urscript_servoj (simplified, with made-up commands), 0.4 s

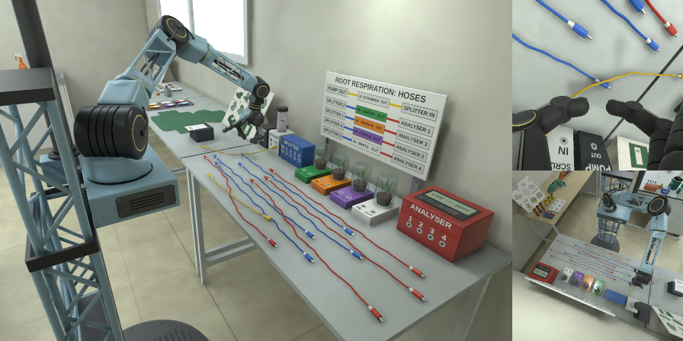R joints -58 64 -45 78 -116 -63 56, 714 494 99, -8 23 -97, -48 84 24, 22, tips 0 -24 158, 30 125 157, 0 22 160, -30 125 157. Torso joints 607. Base. Camera -23 -839 659, 46 78 -43, 86 -51 0
servoj([-1.0095, 1.1182, -0.7881, 1.3621, -2.0204, -1.0955, 0.9710])
rq_move(218)
set_thumb([0.000, -0.024, 0.158])
set_index([0.030, 0.125, 0.157])
set_middle([0.000, 0.022, 0.160])
set_ring([-0.030, 0.125, 0.157])
set_torso([0.607])
set_base([0.000, 0.000, 0.0000])

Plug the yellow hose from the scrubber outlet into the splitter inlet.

servoj([-1.0917, 1.1260, -0.7419, 1.2843, -2.1308, -1.1132, 0.6744])
rq_move(217)
set_index([0.030, 0.124, 0.157])
set_base([0.000, 0.000, 0.0002])
